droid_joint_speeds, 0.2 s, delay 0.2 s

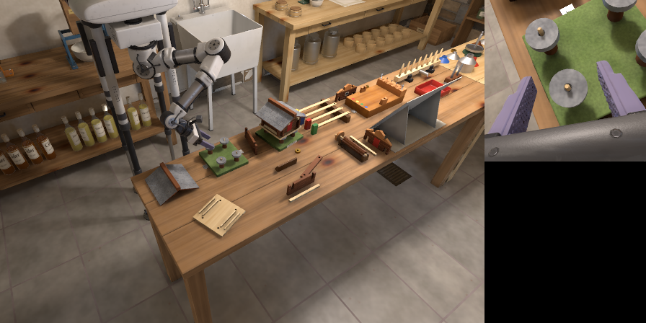R joints -51 108 116 134 112 100 -158, 614 107 909, 18 68 -71, 96 -26 0, 64. Torso joints 680. Base. Camera 1656 -376 1873, -61 39 -69, 54 84 0

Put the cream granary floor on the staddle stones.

[-0.14, -0.11, -0.19, 0.04, 0.45, -0.11, 0.70, 0.36, 0.003, 0.000, 0.000, 0.00]
